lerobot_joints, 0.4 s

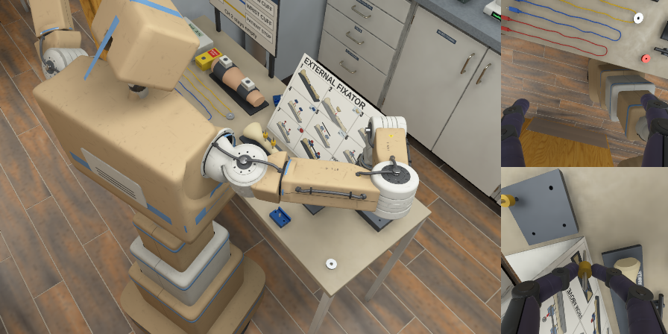R joints 106 71 -117 105 -69 3 -22, 344 -444 123, 8 10 -99, -82 57 -1, 11, tips 0 -13 146, 0 14 146. L joints 146 41 -118 127 -75 38 -100, 297 280 327, 0 0 -100, 0 -100 0, 126, tips 0 75 146, 0 -74 147. Torso joints 592. Base. Camera -402 -587 1215, 47 33 -82, 57 -82 0
{"right_j1.pos": 105.9, "right_j2.pos": 71.5, "right_j3.pos": -117.5, "right_j4.pos": 105.4, "right_j5.pos": -69.3, "right_j6.pos": 3.4, "right_j7.pos": -21.9, "right_grip.pos": 8, "right_thumb_x.pos": 0.0, "right_thumb_y.pos": -13.5, "right_thumb_z.pos": 145.8, "right_index_x.pos": 0.0, "right_index_y.pos": 13.6, "right_index_z.pos": 146.2, "left_j1.pos": 145.6, "left_j2.pos": 41.2, "left_j3.pos": -118.4, "left_j4.pos": 126.5, "left_j5.pos": -75.1, "left_j6.pos": 38.3, "left_j7.pos": -99.9, "left_grip.pos": 100, "left_thumb_x.pos": 0.0, "left_thumb_y.pos": 74.6, "left_thumb_z.pos": 146.0, "left_index_x.pos": 0.0, "left_index_y.pos": -74.1, "left_index_z.pos": 146.5, "t1.pos": 591.7, "forward.pos": 0.0, "left.pos": 0.0, "turn_left.pos": 0.0}

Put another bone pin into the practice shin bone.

{"right_j1.pos": 103.1, "right_j2.pos": 58.2, "right_j3.pos": -115.5, "right_j4.pos": 119.2, "right_j5.pos": -66.4, "right_j6.pos": -1.4, "right_j7.pos": 4.1, "right_grip.pos": 0, "right_thumb_x.pos": 0.0, "right_thumb_y.pos": -1.9, "right_thumb_z.pos": 140.9, "right_index_x.pos": 0.0, "right_index_y.pos": -3.2, "right_index_z.pos": 139.3, "left_j1.pos": 145.6, "left_j2.pos": 41.2, "left_j3.pos": -118.3, "left_j4.pos": 126.6, "left_j5.pos": -75.1, "left_j6.pos": 38.2, "left_j7.pos": -99.8, "left_grip.pos": 100, "left_thumb_x.pos": 0.0, "left_thumb_y.pos": 74.6, "left_thumb_z.pos": 146.0, "left_index_x.pos": 0.0, "left_index_y.pos": -74.1, "left_index_z.pos": 146.5, "t1.pos": 591.6, "forward.pos": -0.1, "left.pos": 0.0, "turn_left.pos": 0.0}
